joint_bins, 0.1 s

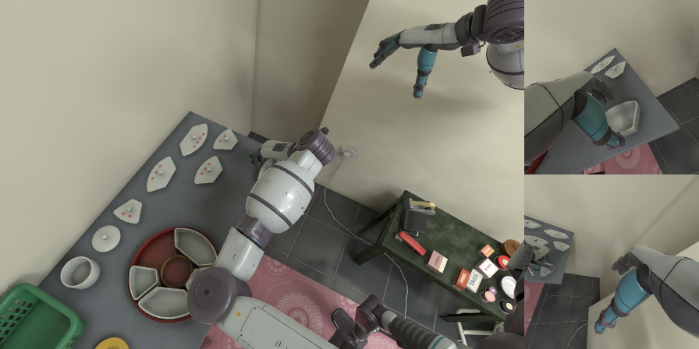R joints 92 67 -33 127 -107 100 -133, 597 -328 408, 0 0 -100, 100 0 0, 119, tips 21 -14 152, 30 130 154, 6 130 155. L joints 86 21 -72 105 26 -106 91, 717 -33 72, 0 0 -100, -91 -42 0, 86, tips 22 -5 153, 34 -110 155, 9 -111 155. Torso joints 453. Base. Camera 396 352 898, 34 -35 -87, -64 -77 7

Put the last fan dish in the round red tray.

128 128 128 128 128 128 128 255 128 128 128 128 128 128 128 128 128 127 128 127 128 127 129 128 183 128 128 128 128 128 128 128 128 128 128 128 128 128
